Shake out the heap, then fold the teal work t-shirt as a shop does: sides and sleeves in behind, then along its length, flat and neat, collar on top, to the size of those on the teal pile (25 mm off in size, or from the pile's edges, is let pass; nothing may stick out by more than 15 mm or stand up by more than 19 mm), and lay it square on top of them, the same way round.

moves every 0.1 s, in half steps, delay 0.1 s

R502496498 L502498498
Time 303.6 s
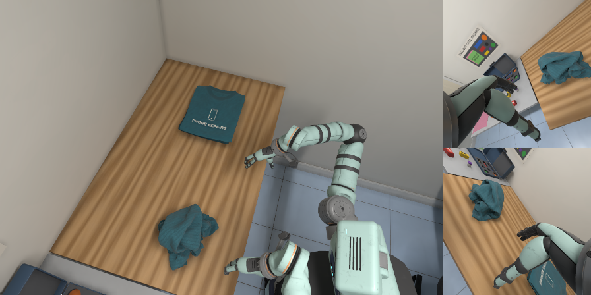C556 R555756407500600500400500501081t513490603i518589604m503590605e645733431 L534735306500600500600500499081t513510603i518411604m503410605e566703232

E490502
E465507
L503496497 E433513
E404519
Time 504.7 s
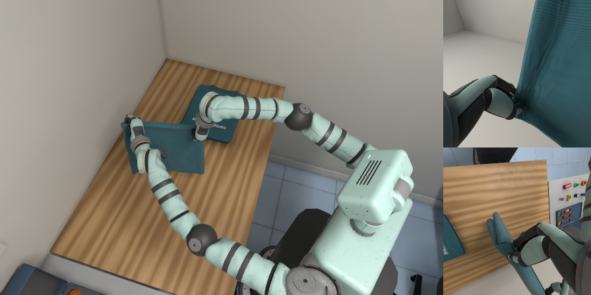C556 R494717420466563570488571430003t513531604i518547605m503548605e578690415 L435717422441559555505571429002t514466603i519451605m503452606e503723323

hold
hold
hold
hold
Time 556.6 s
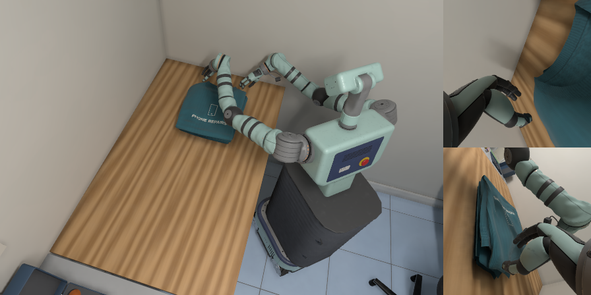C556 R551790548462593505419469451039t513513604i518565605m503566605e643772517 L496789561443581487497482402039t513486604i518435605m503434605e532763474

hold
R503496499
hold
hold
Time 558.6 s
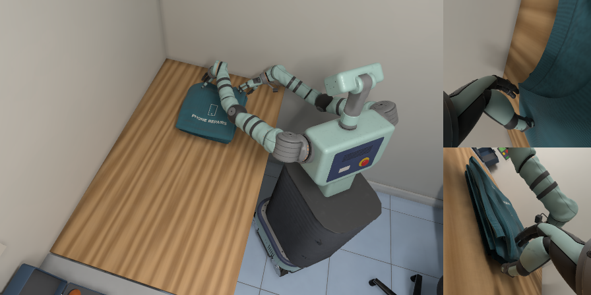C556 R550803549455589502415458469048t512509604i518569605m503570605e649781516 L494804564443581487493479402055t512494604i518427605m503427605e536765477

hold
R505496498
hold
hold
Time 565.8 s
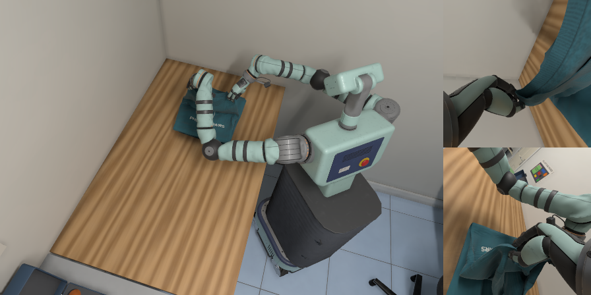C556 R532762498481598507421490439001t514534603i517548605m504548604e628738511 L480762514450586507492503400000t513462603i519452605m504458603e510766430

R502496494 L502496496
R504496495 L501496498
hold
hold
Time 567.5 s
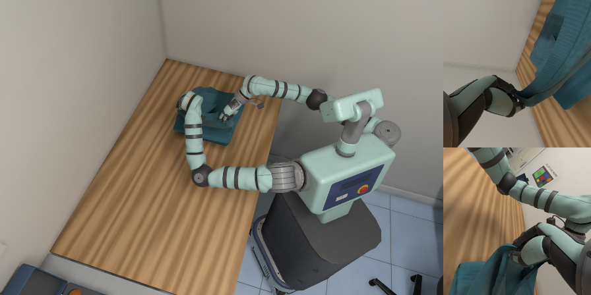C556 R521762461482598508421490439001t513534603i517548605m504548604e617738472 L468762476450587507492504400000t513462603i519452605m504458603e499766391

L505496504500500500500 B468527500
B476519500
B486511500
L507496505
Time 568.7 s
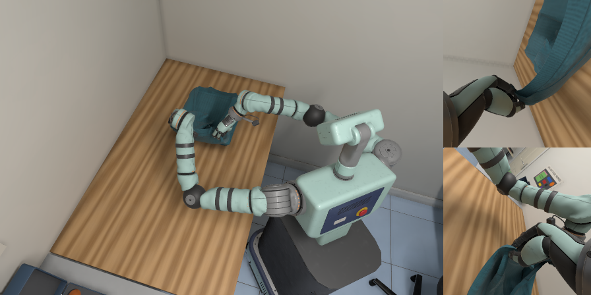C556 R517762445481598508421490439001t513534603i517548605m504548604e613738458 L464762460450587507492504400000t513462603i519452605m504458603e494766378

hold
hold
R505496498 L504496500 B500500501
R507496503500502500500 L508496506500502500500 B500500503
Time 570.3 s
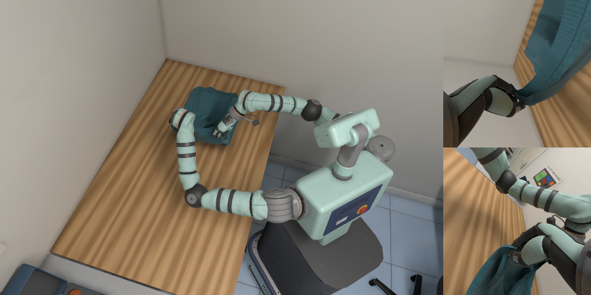C556 R517762445481598507421490440001t513534603i517548605m504548604e612741469 L464762461450586507492504400000t513462603i519452605m504458603e496765377

R528496532500508500500 L532494548500510500500 B500500522
R529496533500508500500 L534494548500510500500 B501500522
R528496534500508500500 L533496549502508501500 B501500522
R528498534500510500500 L534498550502510501500e517502548 B500500523
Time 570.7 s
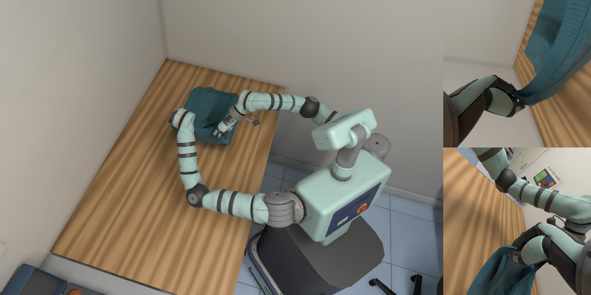C556 R517761445481598507421489439001t513534603i517548605m504548604e610742474 L464762461451587507492503400000t513462603i519452605m504458603e498764378

R530498534500510500500 L535496552500510500500 B500500524
R531496533500510500500 L535494551500510500500 B500500524
R530496534500510500500 L535496550502510501500 B500500524
R529496534501508498500 L535496551502510501500 B500500523
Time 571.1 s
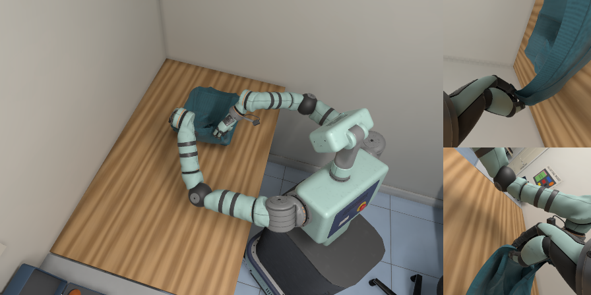C556 R517762445481598507421489440001t513534603i517548605m504548604e609743479 L464762461450587507492503400000t513462603i519452605m504458603e500764377

R529496535501508498500 L535496550500510500500 B500500523
R528498535500510500500 L534496550500508500500 B500500523
R527498533500510500500 L533496548500508500500 B500500522
R526496531500508500500 L532494546500510500500 B500500521
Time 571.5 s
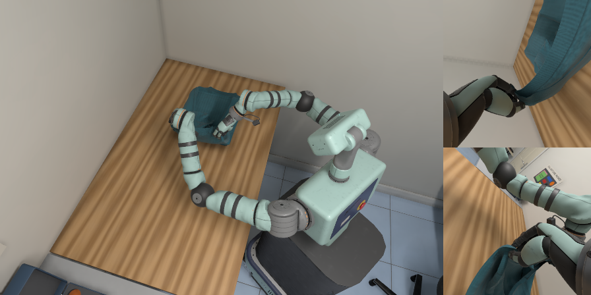C556 R517762445481598508421490440001t513534603i517548605m504548604e607743483 L464762461450587507492503400000t513462603i519452605m504458603e503762377

R526496528500508500500 L532496545501508501500 B500500521
R525496529500508500500 L530496541501508501500 B500500520
R523496528500506500500 L528496540500508500500 B500500518
R521496524500506500500 L527496538500506500500 B501500517
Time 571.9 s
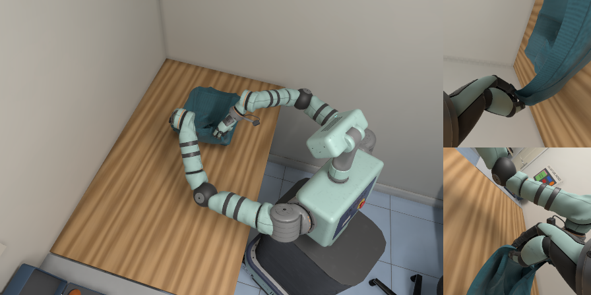C556 R517762445481598508421490440001t513534603i517548605m504548604e606743486 L464762461450586507492503400000t513462603i519452605m504458603e505760377

R520496523499506499500 L525494534501506501500 B501500516
R518498522499506499500 L521498530500506500500 B500500514
R518498519500506500500 L519496526501506499500 B500500513
R516494515 L519494523 B500500511
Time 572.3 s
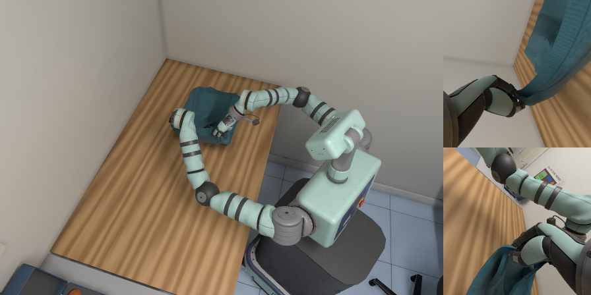C556 R517762445482598507421490440001t513534603i517548605m504548604e605743488 L464762461450587507492503400000t513462603i519452605m504458603e506758376

R512496513500504500500 L515496519500504500500 B500500510
R511498512500504500500 L515496516 B500500508
R509496508 L511498512500502500500 B500500506
R507496505500502500500 L507498508501502502500 B500500504
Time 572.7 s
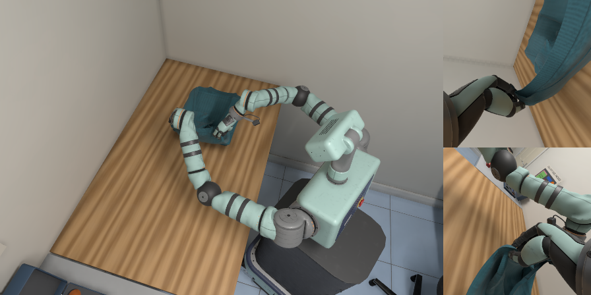C556 R517762445481598507421490440001t513534603i517548605m504548604e604743490 L464762461451587507492503400000t513462603i519452605m504458603e508757376

R505498503 L505496503 B500500503
hold
L504496499
R502496499
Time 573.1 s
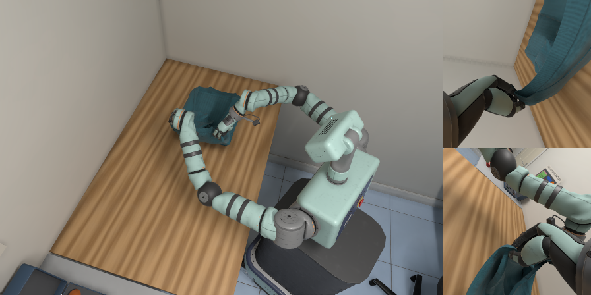C556 R517762445482598507421490440001t513534603i517548605m504548604e604743490 L464762461450586507492504400000t513462603i519452605m504458603e508757376

hold
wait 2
Le496490498
Le487476485
Le481462477
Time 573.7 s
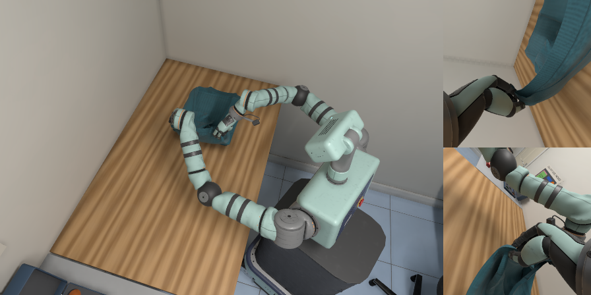C556 R517762445482598507421490440001t513534603i517548605m504548604e604743490 L464762461450586507492504400000t513462603i519452605m504458603e507755374

Le482456476
L503496497e485454479
Le489452483
Le492454488
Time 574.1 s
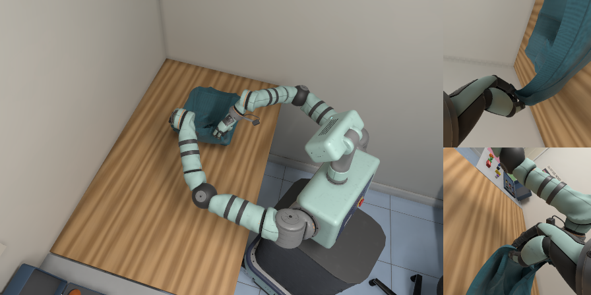C556 R517762445482598507421490440001t513534603i517548605m504548604e604743490 L464762461450586507492504400000t513462603i519452605m504458603e503744368

hold
Le500488503
hold
hold
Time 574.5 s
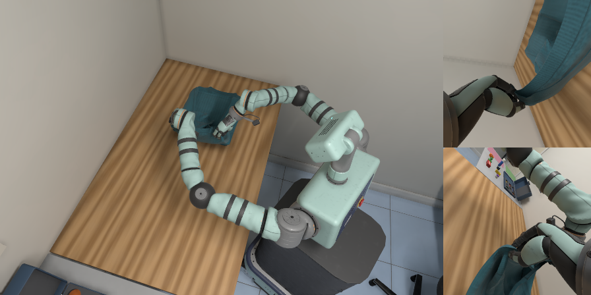C556 R517762445482598507421490440001t513534603i517548605m504548604e604743490 L464762461450586507492504400000t513462603i519452605m504458603e502740366

hold
hold
R493512461505492496500 L492510460506502498500
R482526423509482492500 L481526419512504495500
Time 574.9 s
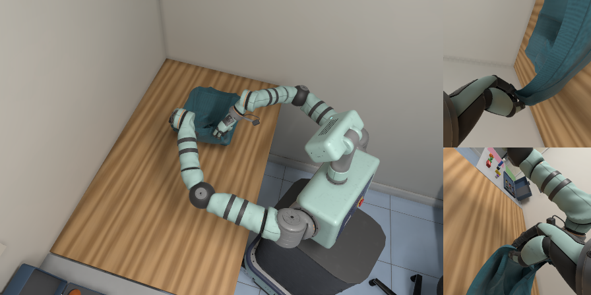C556 R517762444482598508421490439001t513534603i517548605m504548604e604743490 L464762461450586508492505400000t513462603i519452605m504458603e502740366

R474530404509478489500 L474532401513506494500
R475532406508478491500 L474532401512506492500
R481540416508480494500t500506498i500494498 L479540410512504492500
R485548424509480495500t501508497i500493497m500498499 L484548419513504491500
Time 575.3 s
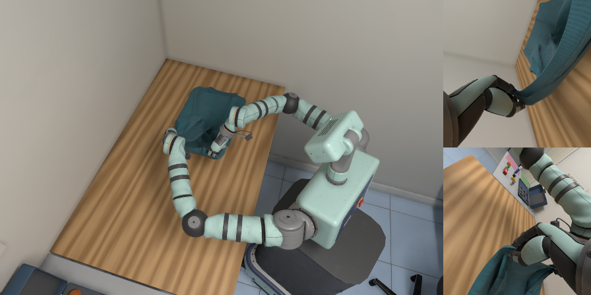C556 R511772422488599513433502425001t513534603i518547605m504548604e589744476 L458771438455587519489516402000t513462603i519452605m504458603e497749339

R485550426507480496500t501510496i500491497 L483552425512504490500
R485552426506480495500t501512495i499490496m500497498 L482554426511504491500
R487558435506482495500t501514495i499489496 L486558434509504492500
R490562445507482496500t501516493i499488495m500496498 L488562442509504492500
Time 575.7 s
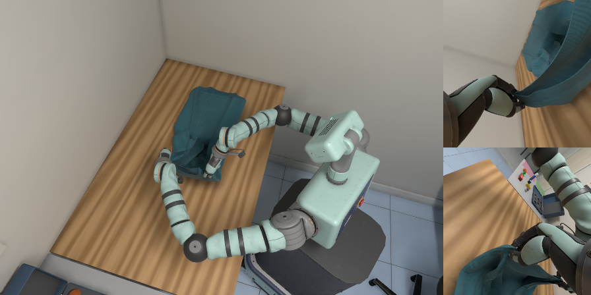C556 R507785407491598517446509417000t514535603i518547605m503547604e581749462 L454784422462588529487525404000t513462603i519452605m504458603e500757324

R493562451506482498500m500497499 L489564449509504492500
R492562454506482498500 L490562454508502494500
R495554463506486498500m500497499 L493554464505502493500
R496544474504492499500e492512462 L496544474503502495500
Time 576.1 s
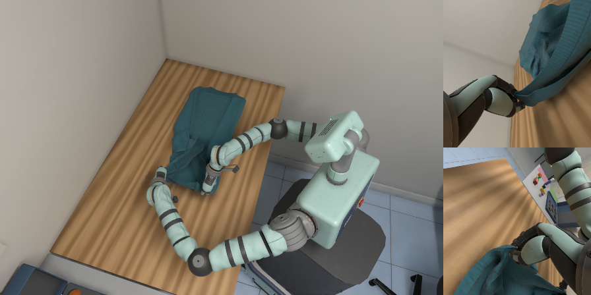C556 R505797397491598520456514411000t514536603i519547605m503546603e578754452 L452797413467588534486531406000t513462603i519452605m504458603e503764318

R498540479503494500500t501513495i498489496m500498500e493504470 L498542479502502496500
R497536481501494502500t500511496i498490496m501499500e494502471 L497538481502502496500
R499522490t500505499i499494498m500501501e496502480 L500522487503500497500
R503504497i499493498
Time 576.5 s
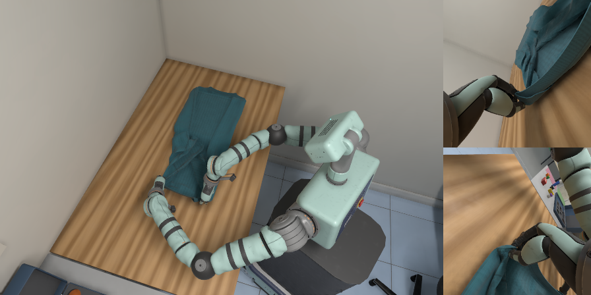C556 R503807393490597521461516409000t513536603i518548605m504546604e576756445 L450807408471588537486535407000t513462603i519452605m504458603e506771316

Rt500506498
hold
R503496500m500499500
hold
L501496502
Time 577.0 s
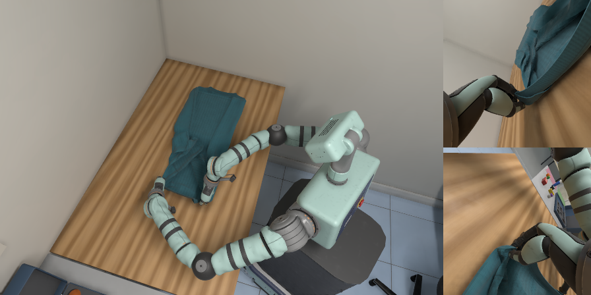C556 R503807393490597521461516409000t513535604i518548606m503546604e576756445 L450807408471588537486535407000t513462603i519452605m504458603e506771316

L503494503
hold
hold
L503496500
